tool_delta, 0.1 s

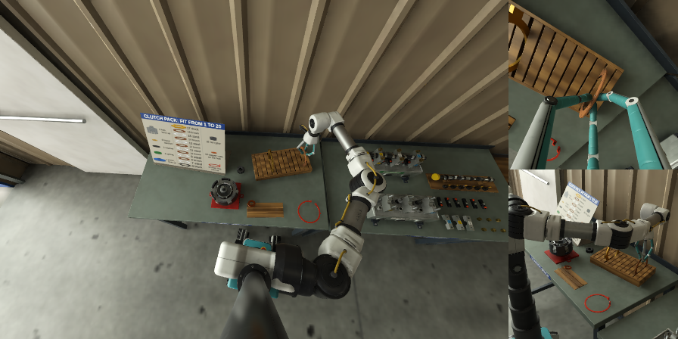R 309 995 581, 0 100 0, 99 0 17, 5, tips 0 -9 199, 7 4 200, -8 5 199. Base. Camera 1115, 0 91 42, 100 0 0

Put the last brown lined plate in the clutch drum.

R500500500500500500495t500505500i496497500m504498500 B500500500
